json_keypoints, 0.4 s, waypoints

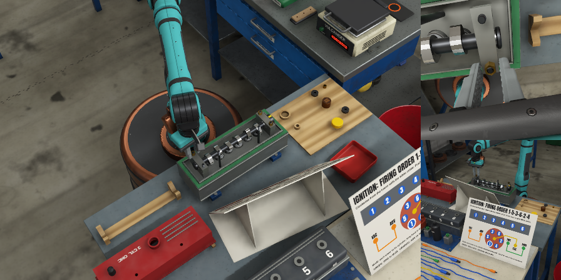R 477 -219 163, 0 0 -100, 4 -100 0, 23. Camera 1324 -680 1553, -49 31 -81, 61 79 -7
{"arm": {"points": [476.7, -218.7, 282.8, 476.2, -197.4, 162.8, 477.8, -240.4, 162.9]}}

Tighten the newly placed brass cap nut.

{"arm": {"points": [476.9, -218.7, 283.0, 469.9, -198.4, 163.0, 484.2, -239.0, 163.0]}}
